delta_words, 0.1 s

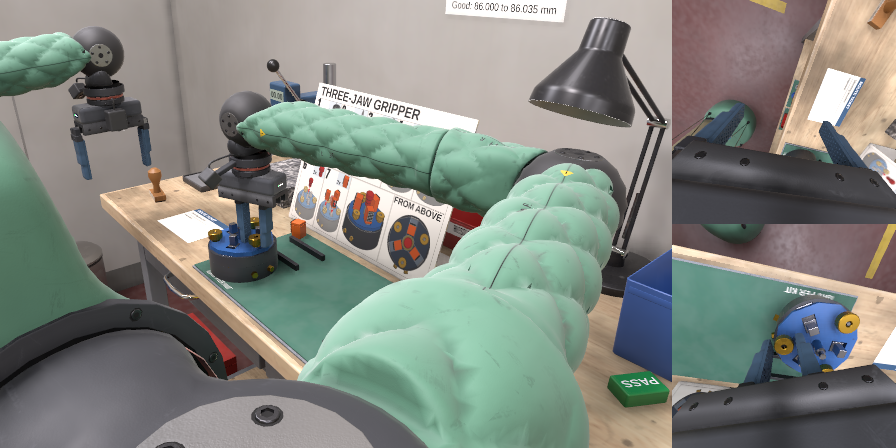R -140 424 875, 0 100 0, -89 0 46, 31. L -418 339 1015, 0 100 1, 74 -1 67, 105. Camera 508, 0 41 91, 100 0 0

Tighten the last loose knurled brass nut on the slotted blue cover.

R right 0 ccw 29 L right 0
